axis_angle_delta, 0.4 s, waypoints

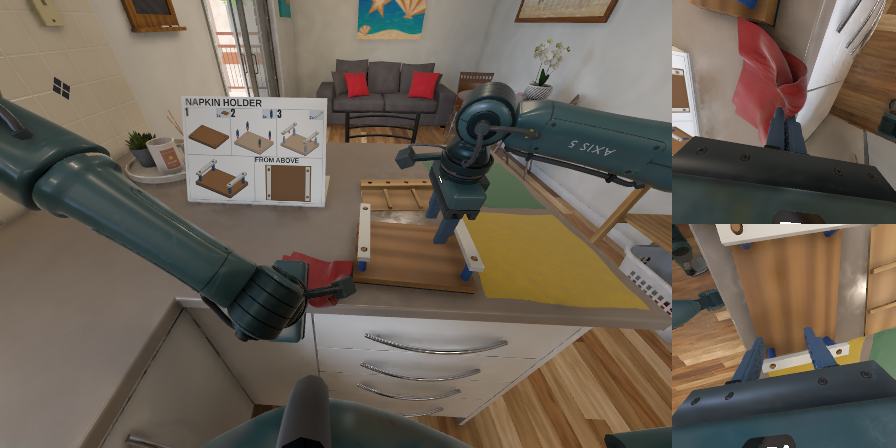R 451 -229 1032, 15 -2 -99, 98 -12 15, 54. L 384 34 927, 56 -9 -83, -82 11 -56, 3. Base. Head -5 40. Camera 114 -8 1328, 77 -7 -64, -9 -100 0

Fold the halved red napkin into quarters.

right position: 0.0 0.0 0.0
left position: 0.0 0.0 0.0; rotation: 0.48 0.79 0.39 0.1; gripper: 2.0
base: 0.0 0.0 0.0
